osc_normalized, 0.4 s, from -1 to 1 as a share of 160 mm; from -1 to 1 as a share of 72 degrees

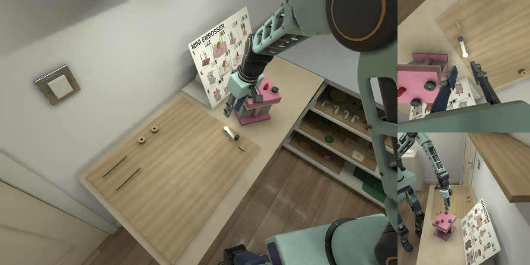R 543 110 139, 10 4 -99, -42 91 0, 40. Base. Camera 68 356 743, 54 -14 -83, -18 -98 4

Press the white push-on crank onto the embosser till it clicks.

[-0.035, 0.052, -0.266, 0.001, -0.006, 0.015, 0.42, 0.000, 0.000, 0.000]
